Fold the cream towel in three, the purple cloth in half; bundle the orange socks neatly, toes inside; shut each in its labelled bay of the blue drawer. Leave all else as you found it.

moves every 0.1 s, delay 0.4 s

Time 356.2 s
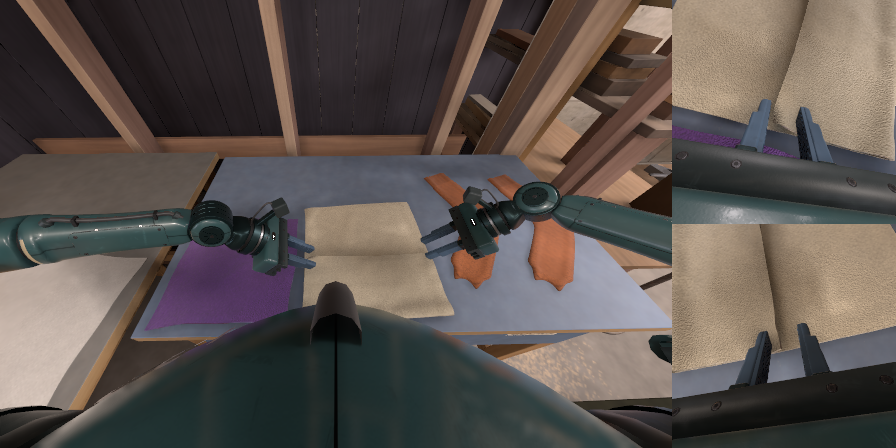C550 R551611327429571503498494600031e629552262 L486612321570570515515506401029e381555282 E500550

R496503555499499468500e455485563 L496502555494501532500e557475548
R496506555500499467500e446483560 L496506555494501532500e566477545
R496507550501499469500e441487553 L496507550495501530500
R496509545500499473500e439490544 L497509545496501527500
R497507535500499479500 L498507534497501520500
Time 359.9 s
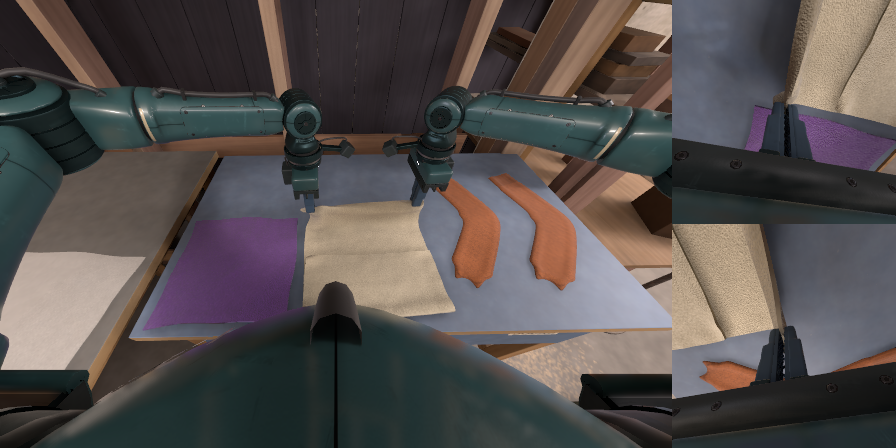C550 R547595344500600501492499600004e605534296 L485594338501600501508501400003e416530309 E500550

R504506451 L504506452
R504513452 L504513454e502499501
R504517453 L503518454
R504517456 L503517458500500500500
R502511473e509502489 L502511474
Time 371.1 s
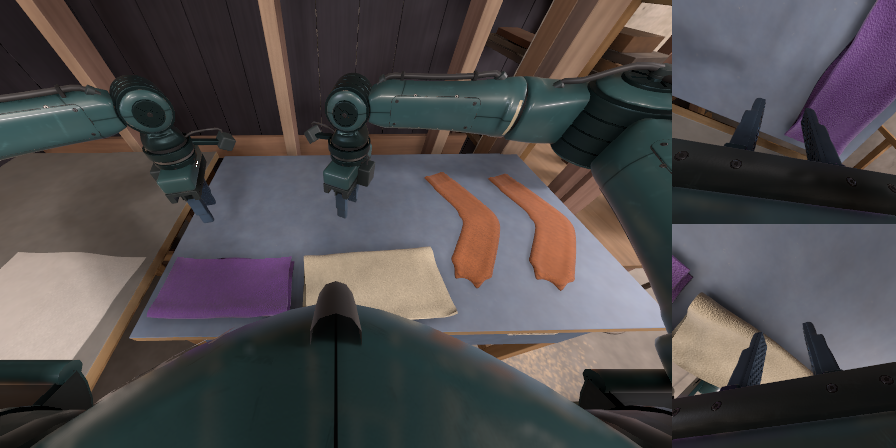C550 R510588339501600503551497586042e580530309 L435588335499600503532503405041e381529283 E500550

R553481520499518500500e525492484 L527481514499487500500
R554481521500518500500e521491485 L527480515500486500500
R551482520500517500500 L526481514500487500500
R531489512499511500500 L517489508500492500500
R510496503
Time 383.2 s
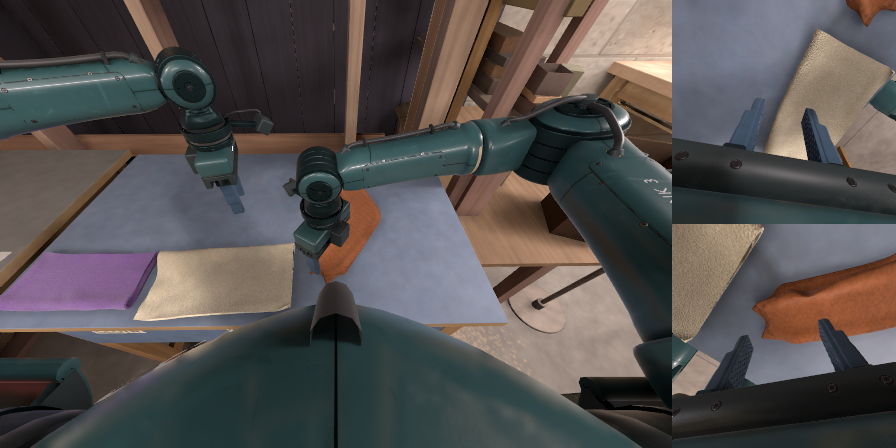C550 R493606314501600502553497585074e567539313 L449582333501600498523498403042e389526291 E500550

hold
hold
L500500500500500500500
hold
hold
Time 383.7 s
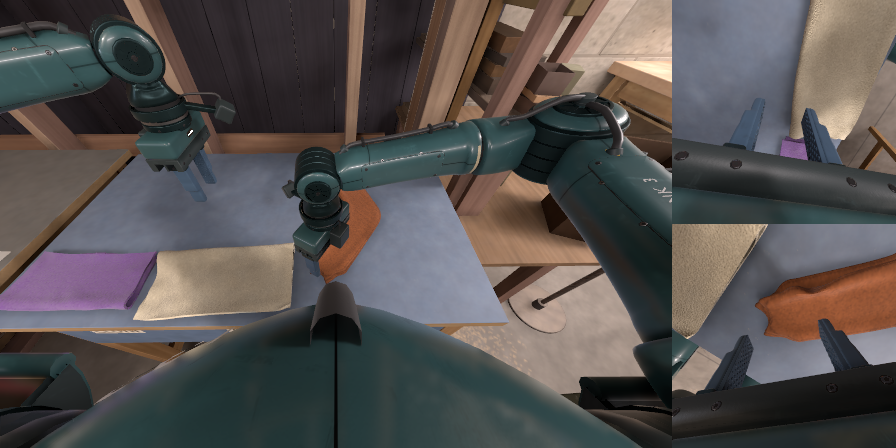C550 R493605313501600501553498585074e567538313 L437575334500600500500500400042e382524283 E500550

R497516498
R494530496
R495531497
R498523499501500500460
R501512502501500501460
R503504504499500501460
R504505505498500500460
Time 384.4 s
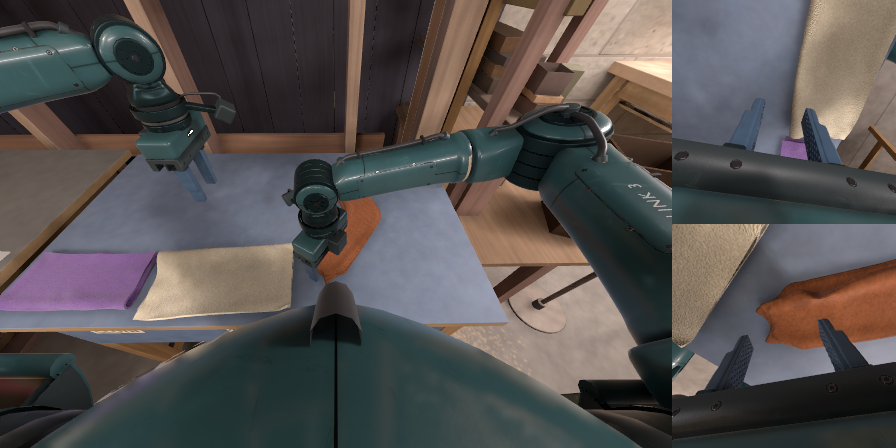C550 R492611313501600501553498585074e565542313 L437575334500600500500500400042e382524283 E500550

R504505505499500500490
R504505504499499500490
R506505506498500500490
R506505507498500500490
R506505506499500500490
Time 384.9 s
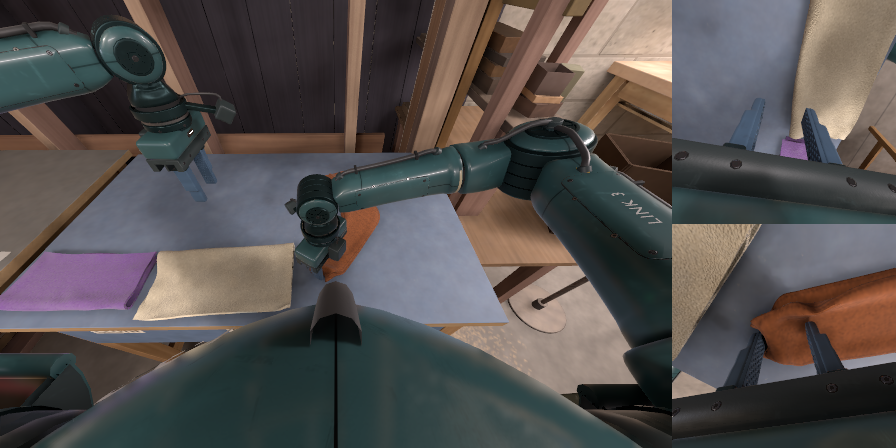C550 R493617315501600503554497584039e565545313 L437575334500600500500500400042e382524283 E500550

R506505507499500500490
R506506506499500500490
R505506505499500500491
R503506502499500500495
hold
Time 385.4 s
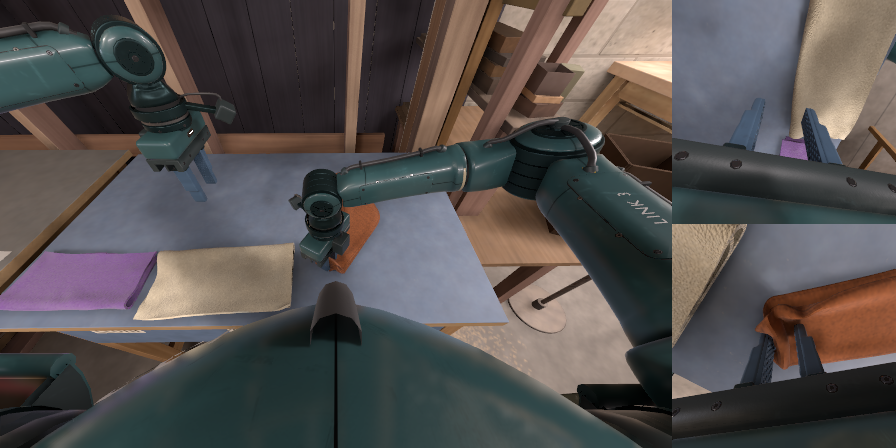C550 R495616318501600503553497585018e568545313 L437575334500600500500500400042e382524283 E500550

hold
hold
R506491505497500501500e508494499
R511478512494500503500e515487498
R513471517491500505490
R514474519490500506500
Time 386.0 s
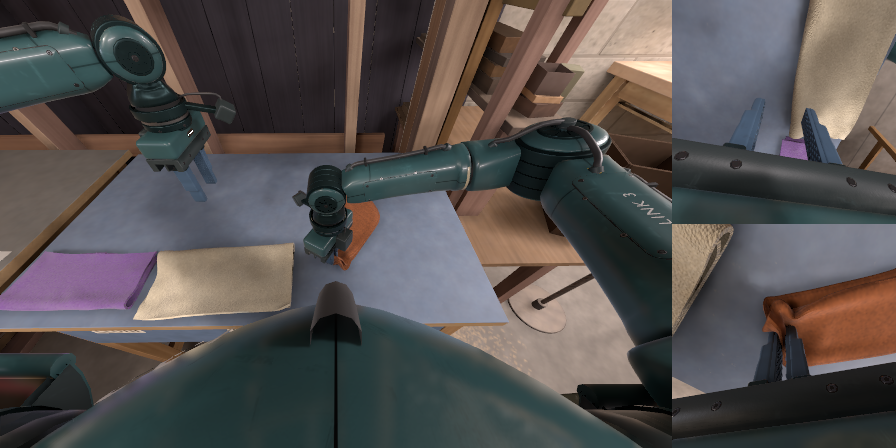C550 R495616320500600502553498585006e568545313 L437575334500600500500500400042e382524283 E500550

R516486522490500506500
R517500523491500505500
R516512521492499504500
R513517517494499504529
R507513510497500502500
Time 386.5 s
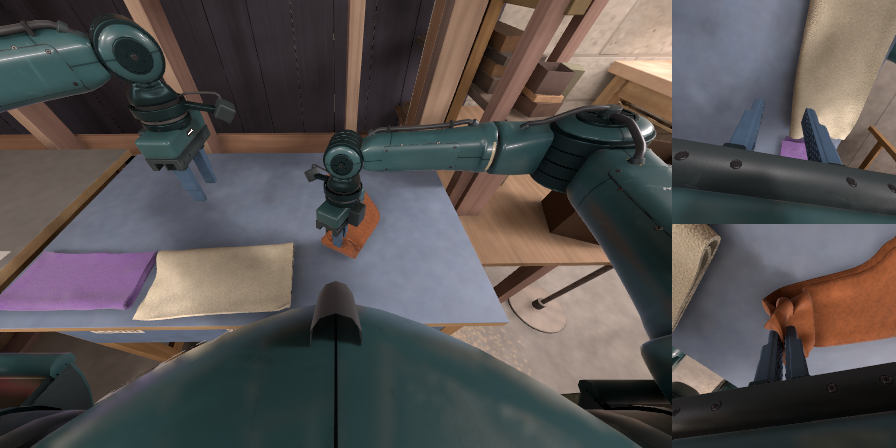C550 R502605328493599489552513584006e578541311 L437575334500600500500500400042e382524283 E500550

hold
hold
hold
hold
R502500502
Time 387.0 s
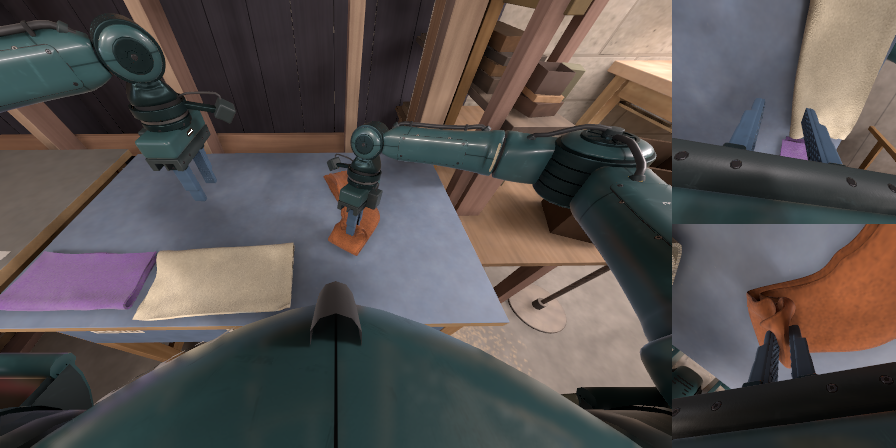C550 R508610336487597478550526582023e579547310 L437575334500600500500500400042e382524283 E500550

R507499512
R514497522
R516495526
R515491524500500500526
R505478509503500498500e502484500
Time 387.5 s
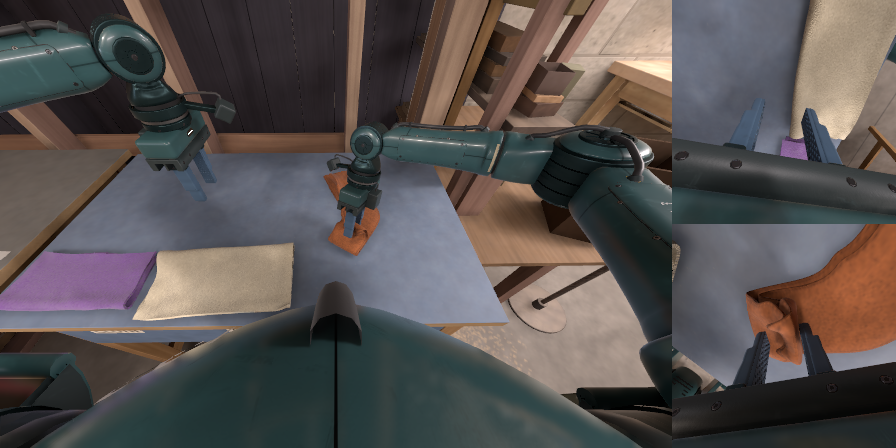C550 R509610337487597478550525583035e579547310 L437575334500600500500500400042e382524283 E500550

R494468492507501496500
R483474475513501492500
R477490464517501489500
R474506460519502488500
R476515463517502489500
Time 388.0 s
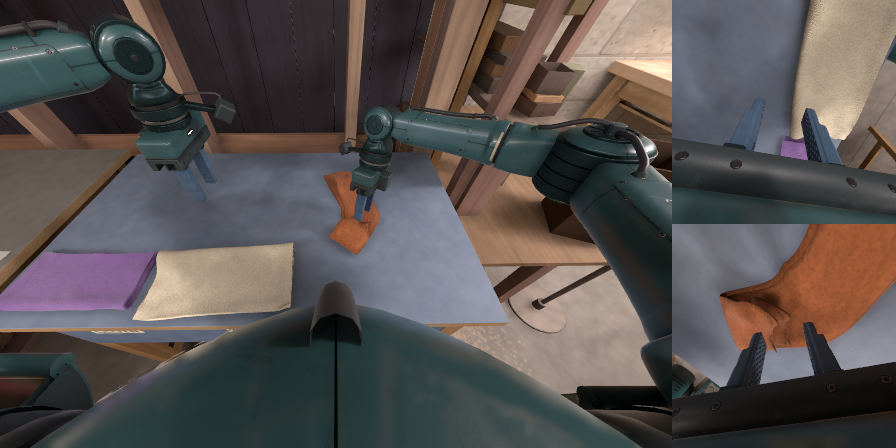C550 R514603346488598481551522583052e580541310 L437575334500600500500500400042e382524283 E500550

R485512477510501494500
R495504493e494495501
R501501500500500500500e499496500
R500500500
hold
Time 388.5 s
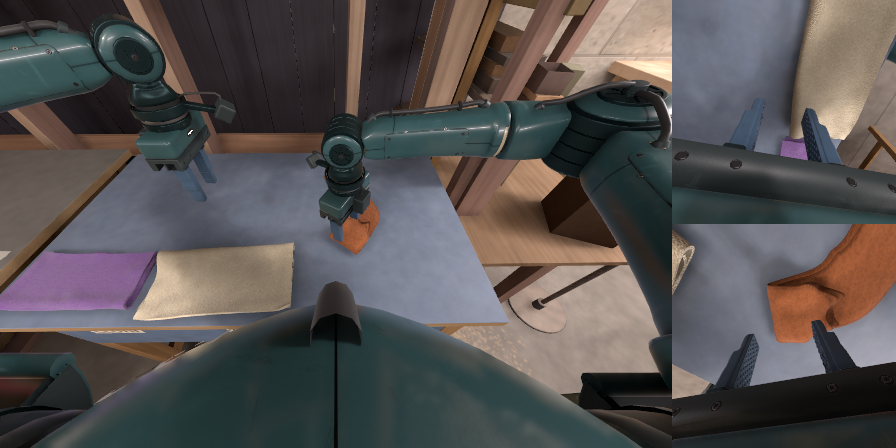C550 R503601329506599509554489583061e573535312 L437575334500600500500500400042e382524283 E500550

hold
hold
R502517504
R503534507
R503535505
R501526503500500500460
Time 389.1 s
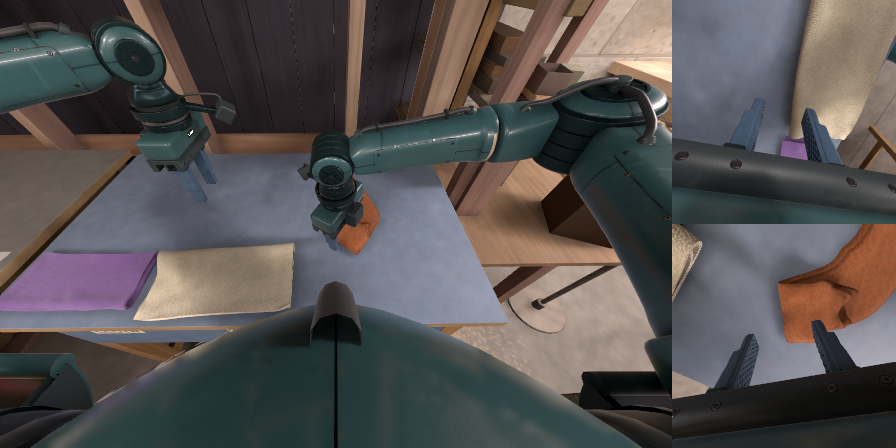C550 R502603327508599512554486583061e571534312 L437575334500600500500500400042e382524283 E500550

R502515503500500500460
R503506505500500500460
R507506509501501499460
R507506508501500499460
R506506507
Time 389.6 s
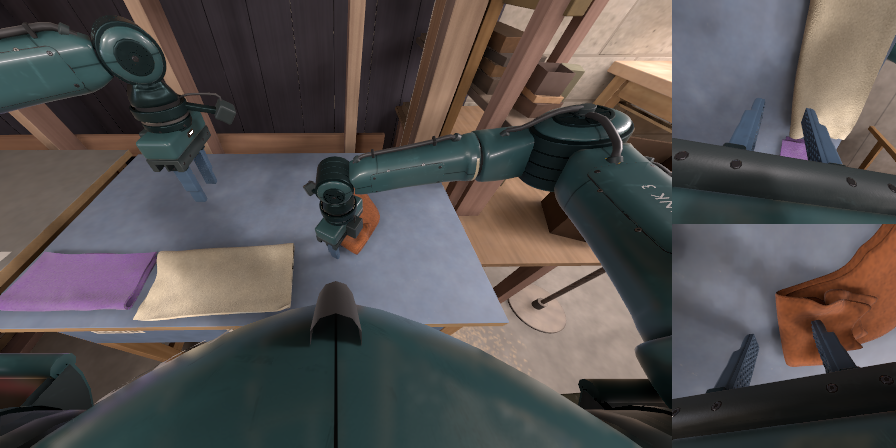C550 R502616329507599511554487583054e570542313 L437575334500600500500500400042e382524283 E500550

R505507506499500500500
R505508505
R505509505
R505509504
hold
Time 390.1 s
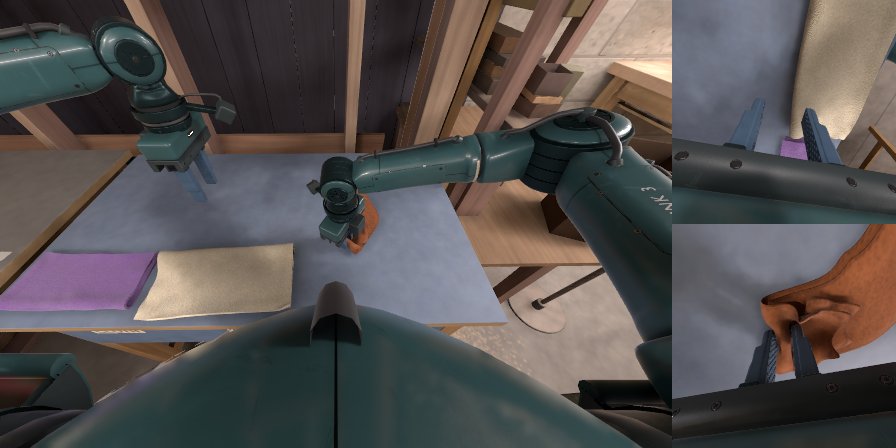C550 R505616333508599513554485583011e572542313 L437575334500600500500500400042e382524283 E500550

hold
hold
R505495509497493500500
R508481516495486500500
R507474520495483500500e506485499 Le500500500
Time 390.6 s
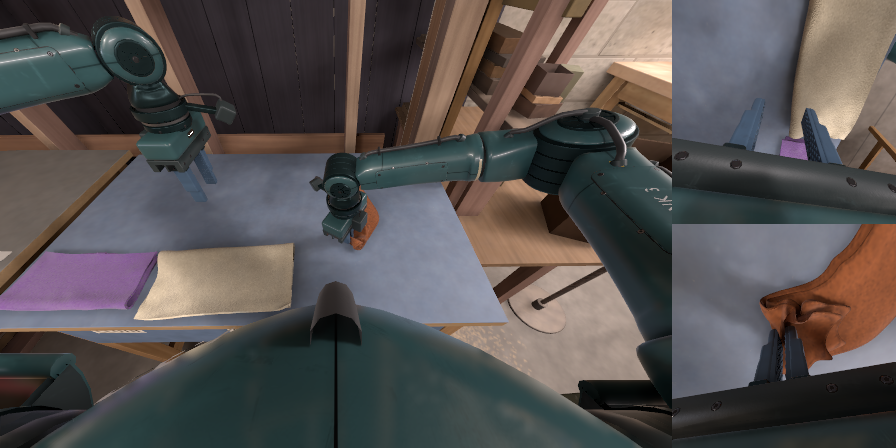C550 R506616335507599512554486583006e573542313 L437575334500600500500500400042e382524283 E500550

R506473519495482500500e503485499
R505478518495482501500
R505485516495482501500
R505489516496482500500
R505492516496482500500
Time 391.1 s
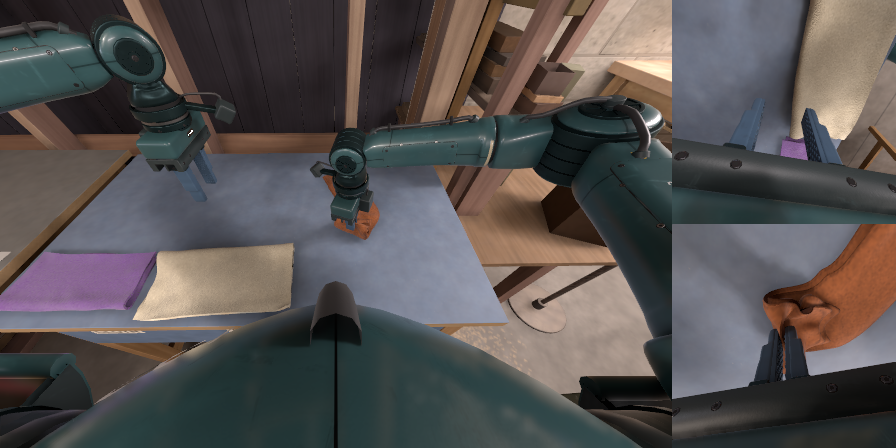C550 R508607342505600507533492594005e575537312 L437575334500600500500500400042e382524283 E500550

R505495517496481500500
R505500518496482501500
R506506521495482500500
R508513524495482500500
R508518527496481500500
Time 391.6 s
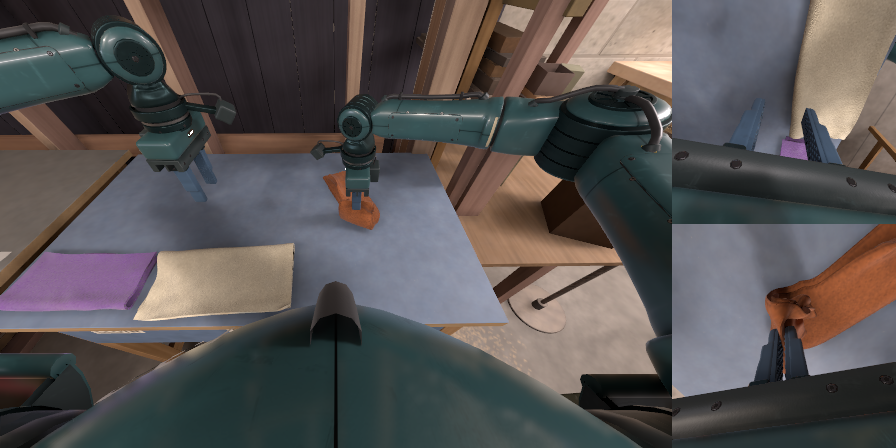C550 R511601351503600500499500600005e574536312 L437575334500600500500500400042e382524283 E500550

R508519525496483501535
R505513515498489501500
hold
hold
hold
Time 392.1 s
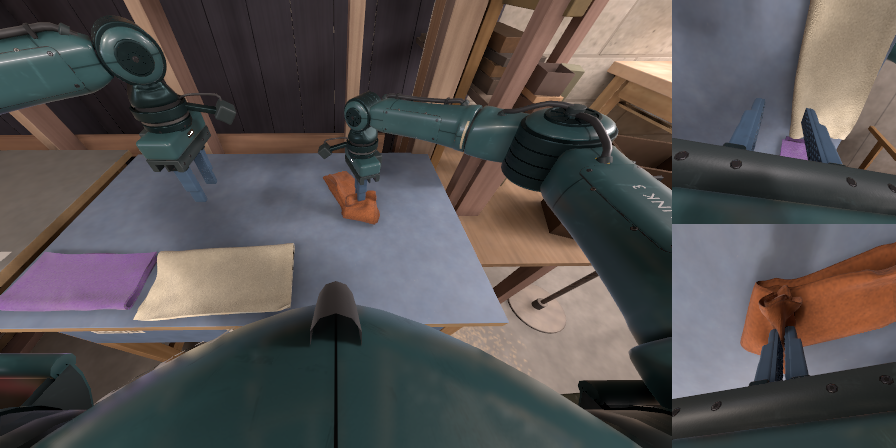C550 R515608363503600492467509594008e564543313 L437575334500600500500500400042e382524283 E500550

hold
R499500503501500500500
R494498515506500502500
R490494525511500504530e495494500
R492481518511501504500
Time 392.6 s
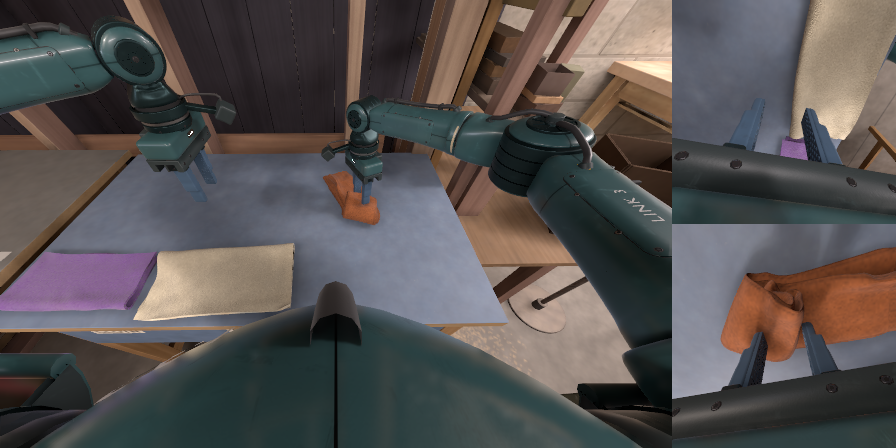C550 R516609365503600492464508593040e564544313 L437575334500600500500500400042e382524283 E500550

R496469504507503503500
R501475482505513501500
R504486463505522500500e537483493
R507500452504527501500e537489492
R507510449504528501500e532495491
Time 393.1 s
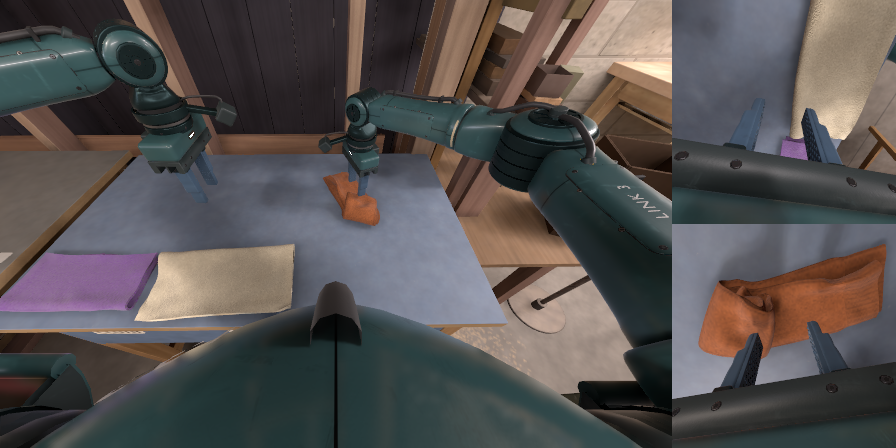C550 R512602372498600506465493594061e565540313 L437576334500600500500500400042e382525283 E500550

R505512462503521501500e520499494
R502507483e506499498
hold
hold
R501515499
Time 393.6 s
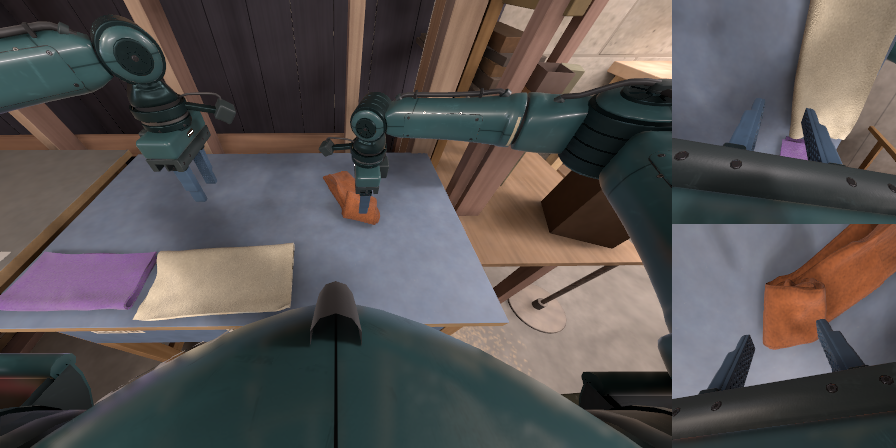C550 R515601350501599515508485599070e581534310 L437575334500600500500500400042e382524283 E500550

R501529498
R501530498
R500522499
R500519499
R500517500500500500460
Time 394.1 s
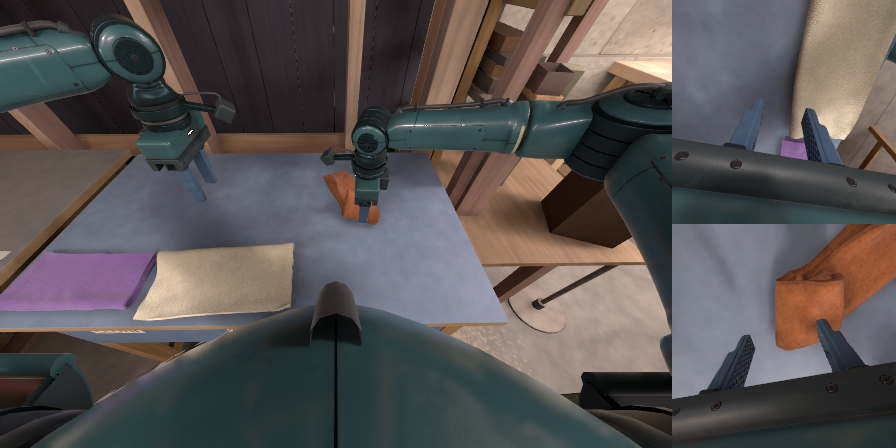C550 R515607349501599514509486599070e581537310 L437575334500600500500500400042e382524283 E500550

R501511503500500500460
R501507505499500500460
R501507505498500499460
R501508504498500499460
R501509503498500500490
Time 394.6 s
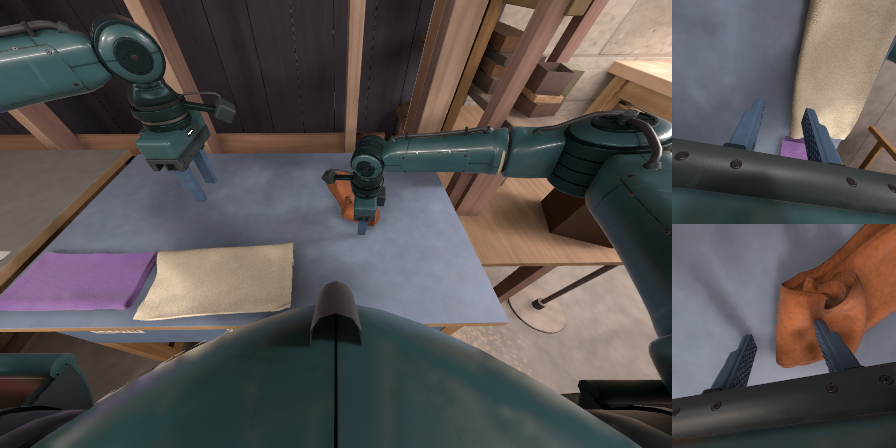C550 R515615350501599515509485598057e581542310 L437575334500600500500500400042e382524283 E500550

R501510503497499500490
R501510504497499500490
R502511507498500500490
R502512506498500499490
R502512506498500499490
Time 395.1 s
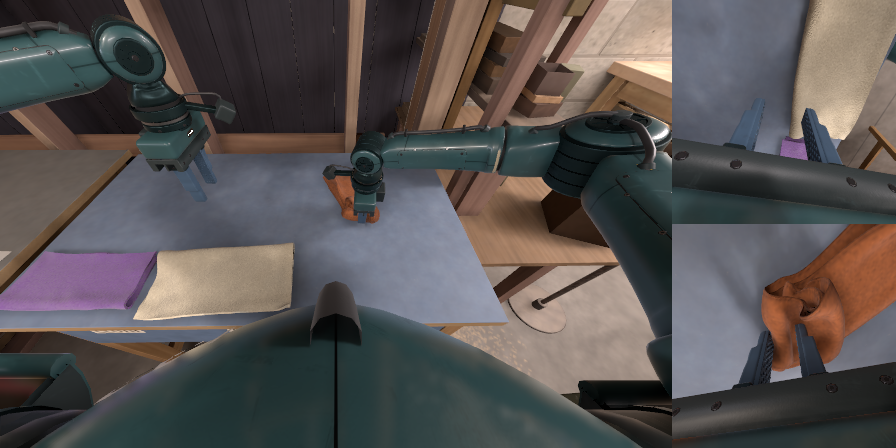C550 R515615353501599516509484598029e579542311 L437575334500600500500500400042e382524283 E500550

R502512504498500500492
R502512501498500500494
R502513501498500499495
R502513500498500499495
hold
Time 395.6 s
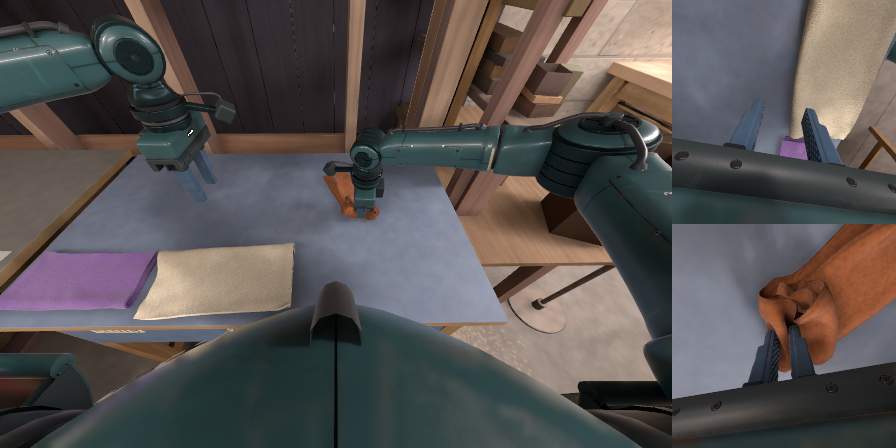C550 R516615357501599516509484598011e578542311 L437575334500600500500500400042e382524284 E500550

R502513500
hold
R502511497498501499500
R503505480496503500500e505497499
R503498460494506500500
R503495449493507500500
R502495447493507500500
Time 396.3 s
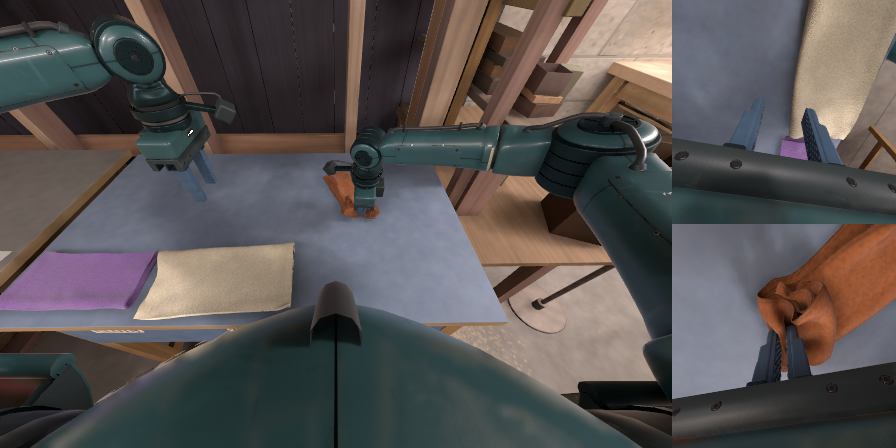C550 R516615357501599515509485598009e578543311 L437575334500600500500500400042e382524284 E500550

R502497447493507500500e513496496
R502498447494506500500
R502499447494506500500
R501499448494506500500
R501500448494506500500
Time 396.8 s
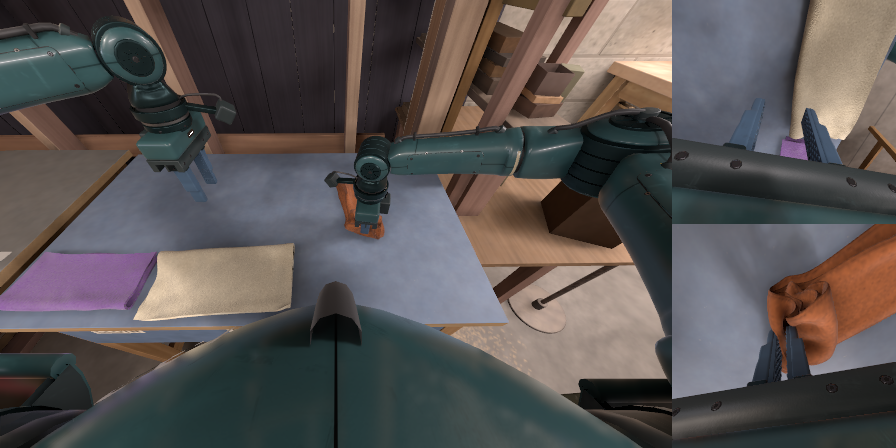C550 R517613337502600507518493598008e584540309 L437575334500600500500500400042e382524283 E500550

R501500449495506500500e505502498
R501499448495506500500e503502499
R501499449494506500500e502503500
R501500449494506501500e499506500
R501499453495505501500e497505501
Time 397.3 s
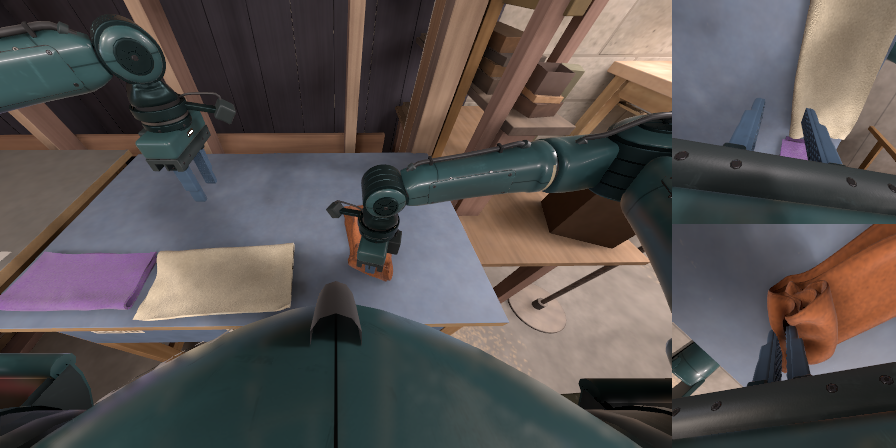C550 R517612309502600497529503596008e590540306 L437575334500600500500500400042e382524283 E500550

R501499470497503500500e496505501
R500500490e499503501
hold
hold
R500500500
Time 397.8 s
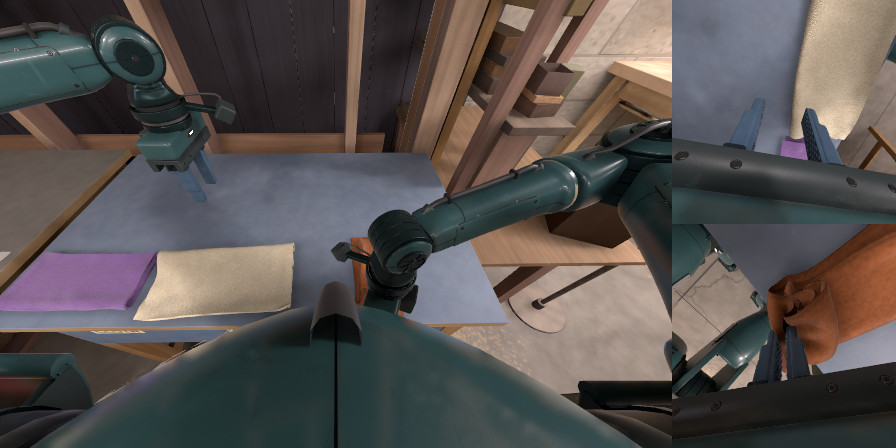C550 R518612282500599488539511591007e590542306 L437575334500600500500500400042e382524283 E500550

hold
hold
hold
hold
R501489513499497501500
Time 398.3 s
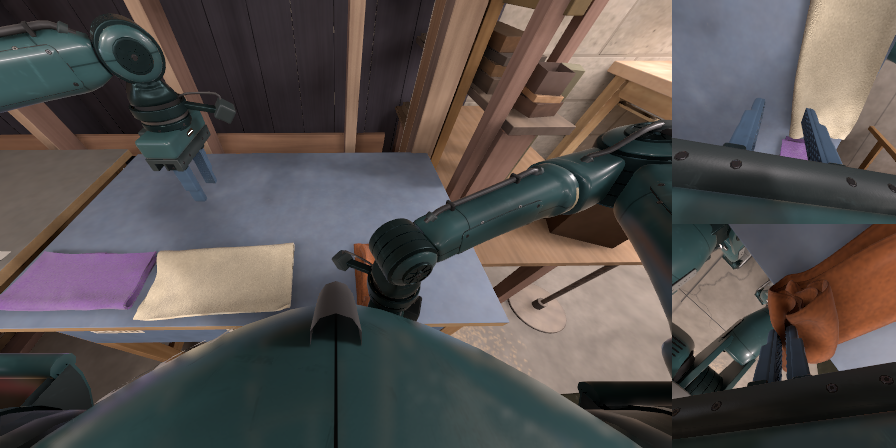C550 R518612279500599487540512591007e589543306 L437575334500600500500500400042e382524283 E500550

R502478526499493501500
R503475533500491501500
R504478535500491501500
R504482537500490502500
R504487537500489502500
R504495537500490501500
R504504535500492501500e498500501
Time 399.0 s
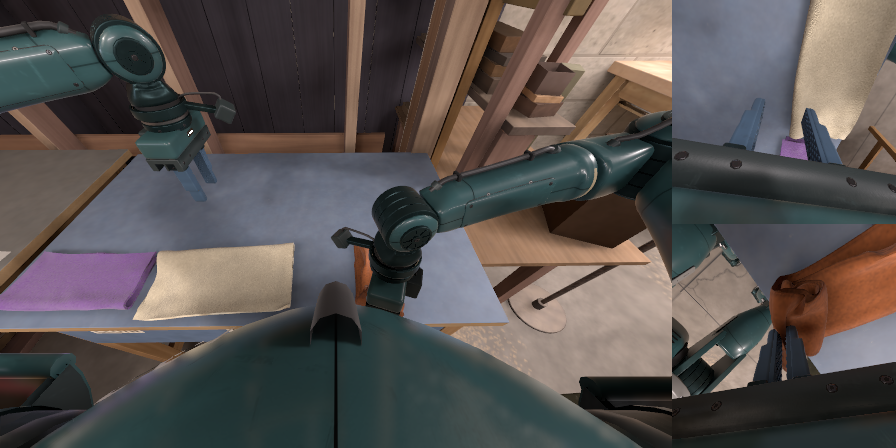C550 R519603290500599486530513594007e594536304 L437575334500600500500500400042e382524283 E500550

R503511533500493501500
R503516530500494501500
R503519528501495501500
R503517526501495501538
R502510516
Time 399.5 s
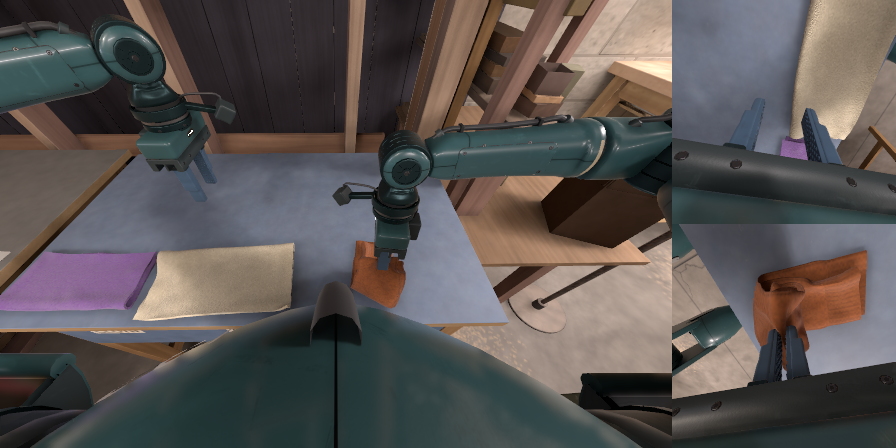C550 R521601310500599486513514598007e595537304 L437576334500600500500500400042e382524283 E500550

hold
R500500500
R500500500
hold
R500500503
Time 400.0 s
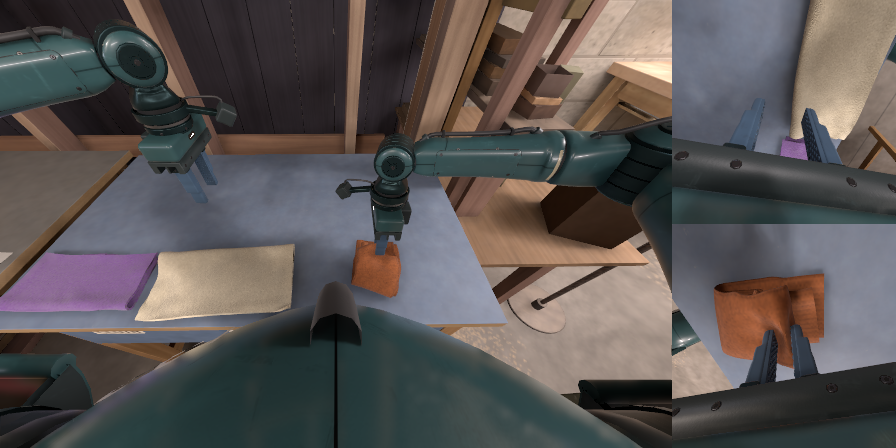C550 R523608322499599486505514599026e593541305 L437576334500600500500500400042e382525283 E500550

R501498515
R502494527
R503482526
R506470517500500500525
R521466506503499500500e517480490
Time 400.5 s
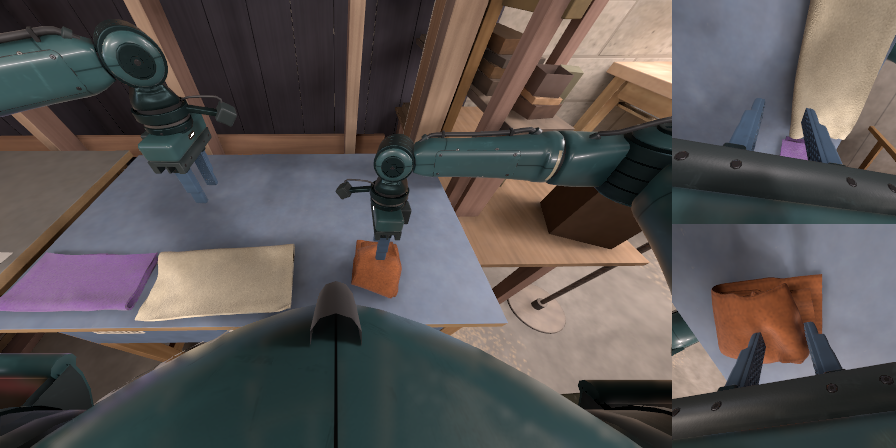C550 R523608323499599486505514599045e592541305 L437576334500600500500500400042e382525283 E500550

R536467496505498500500
R545470491506498500500
R547472490506498500500
R547475490505498499500
R544476491505498499500
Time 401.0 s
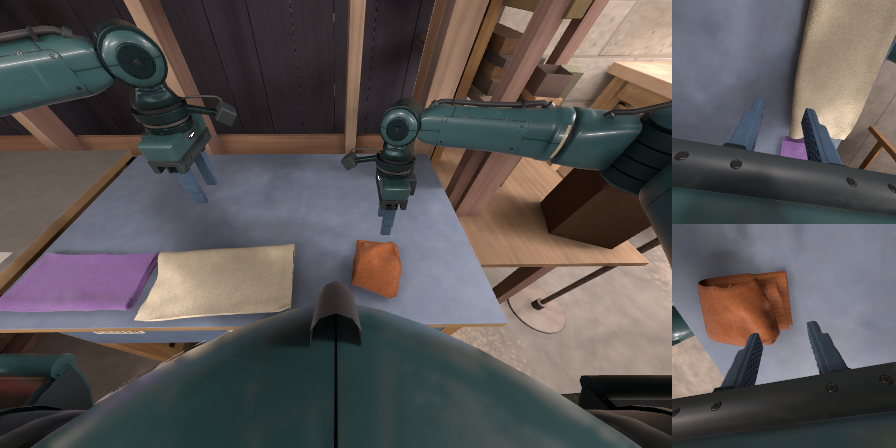C550 R530595332500599489504511599060e599533301 L437575334500600500500500400042e382524283 E500550

R528485494503498500500
R509495498501499500500
hold
hold
hold
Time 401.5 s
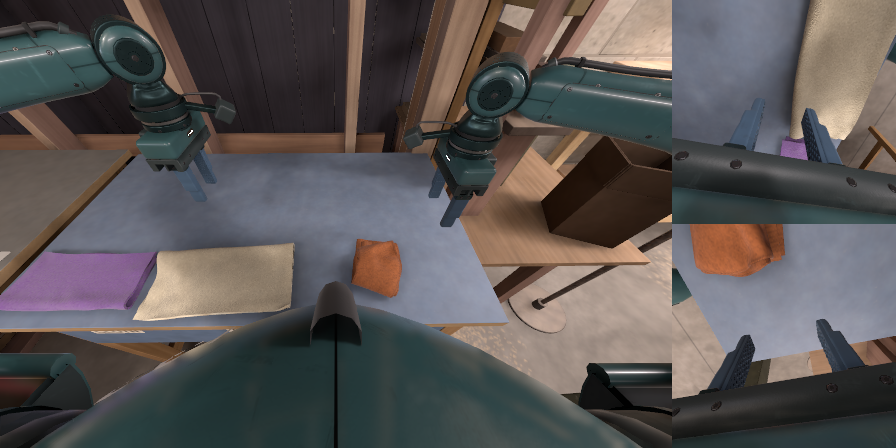C550 R553580327500600500500500600070e616530284 L437575334500600500500500400042e382524283 E500550

B496502500
B488505500
B480509500
B472513500
B464517500
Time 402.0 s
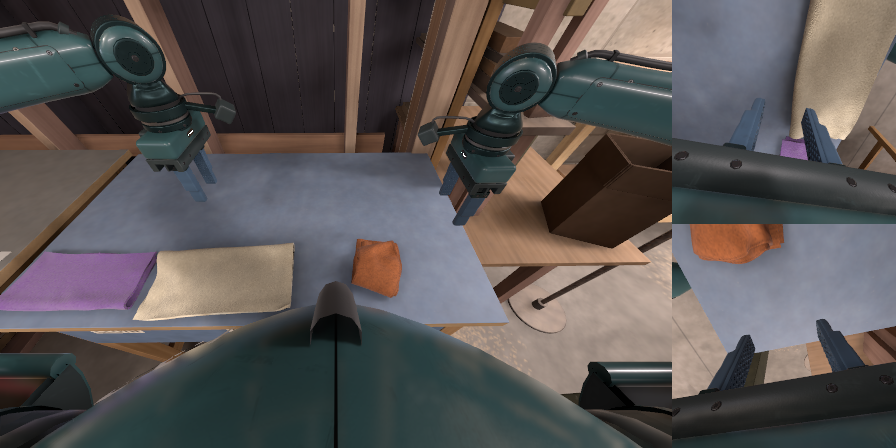C550 R554580327500600500500500600070e616529284 L437575334500600500500500400042e381524282 E500550

B458520501
B452522501
B447524500
B442526500
R500499499 B440527501
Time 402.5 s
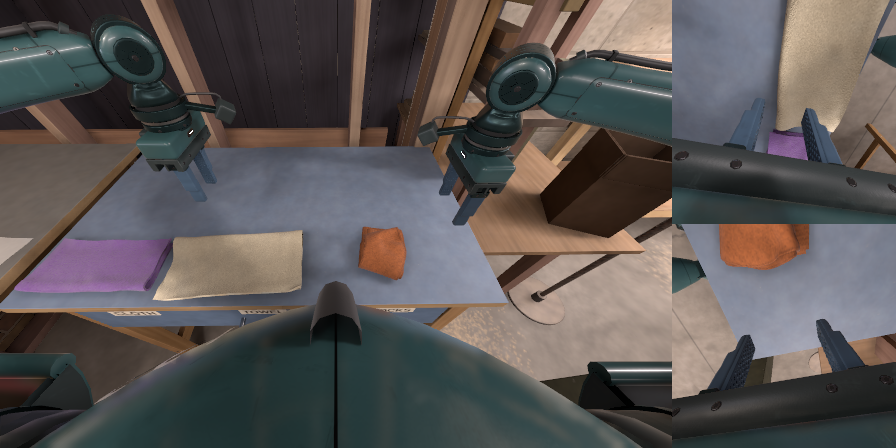C550 R554580327500600500500500600070e615529282 L437575334500600500500500400042e381524280 E500550

B438528501
B437529500
B438529500
B439528501
B440527501
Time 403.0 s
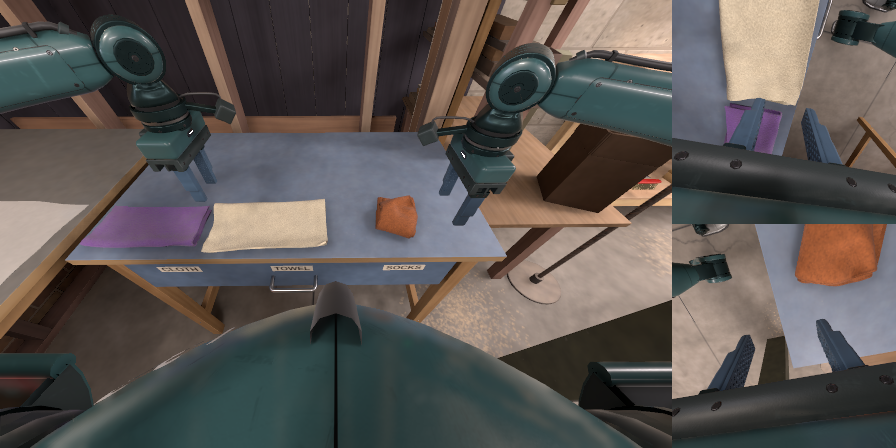C550 R554580327500600500500500600070e617529285 L437575334500600500500500400042e382524283 E500550

B444525500
B449524500
B455521500
B461518500
B468515500
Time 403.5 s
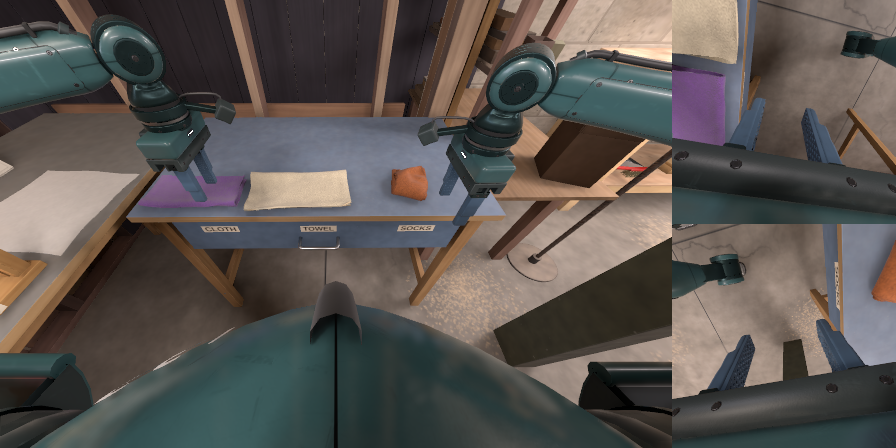C550 R554580327500600500500500600070e615529282 L437575334500600500500500400042e381524280 E500550

B476511501
B484507501
B491503500
hold
hold
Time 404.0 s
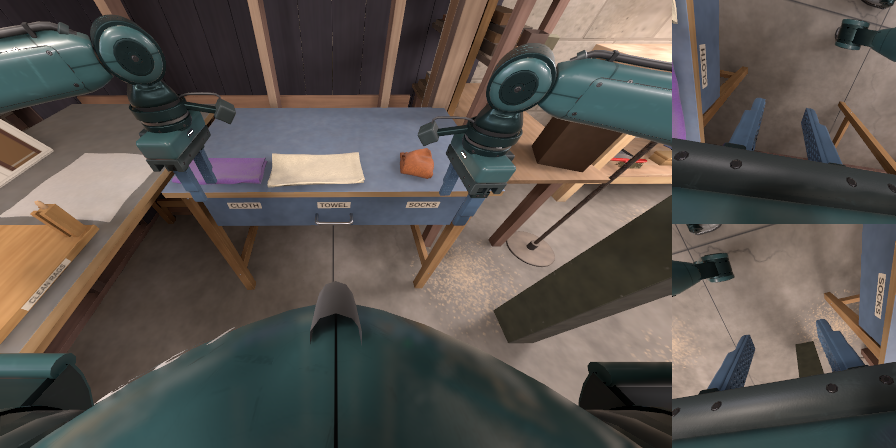C550 R554580327500600500500500600070e616530284 L437575334500600500500500400042e381524282 E500550

hold
hold
hold
L516516508507500500500
L532533517515500500500
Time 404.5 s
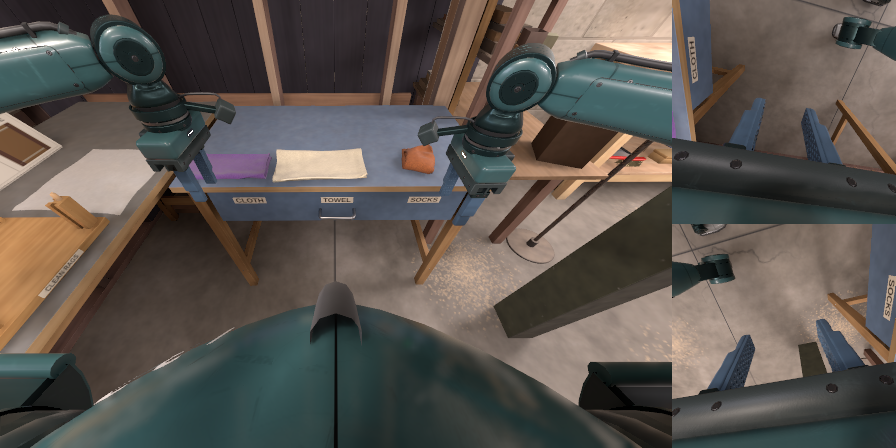C550 R554580327500600500500500600070e616529284 L437575334500600500500500400042e382524283 E500550

L538540520518500500500
L538539520518500500500
L538539520518500499500
L538538521518500499500e525513524
L538537521518500500500e528516525
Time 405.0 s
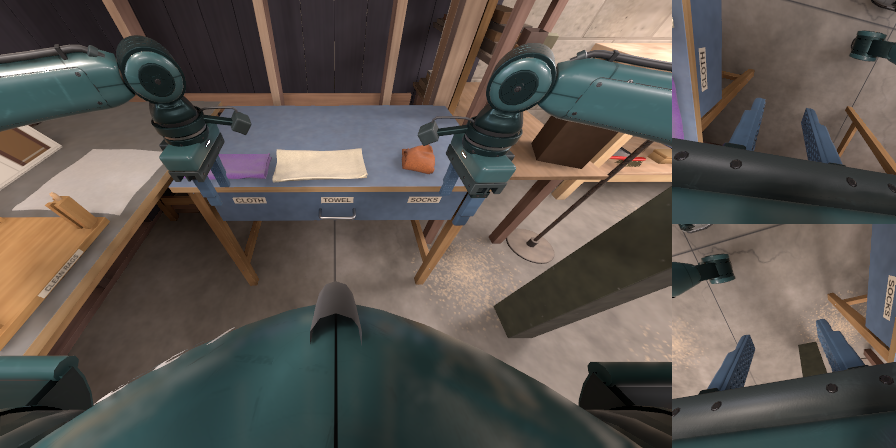C550 R554580327500600500500500600070e616529284 L445584339500599513500513401042e385527288 E500550

L539537520518500500500e532524525
Re500501500 L538537520518500499500e534528523
L539537520519500499500
L538535520519500500500
L539537519518500500500
